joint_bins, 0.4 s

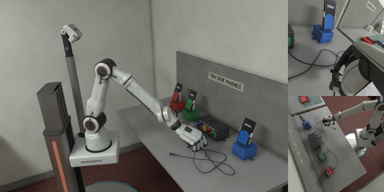R joints 19 14 121 90 -2 -70, 656 -177 851, 22 10 -97, 81 -57 13, 0, tips 25 54 154, 26 78 156, 9 64 89, -15 61 79, -31 60 72. Torso joints 419. Base. Camera 348 -1333 1697, 2 92 -38, 100 -5 -7

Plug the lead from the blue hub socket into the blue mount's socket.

119 165 73 238 65 121 0 128 128 128 128 128 128 128 128 128 128 128 128 128 128 128 128 128 128 128
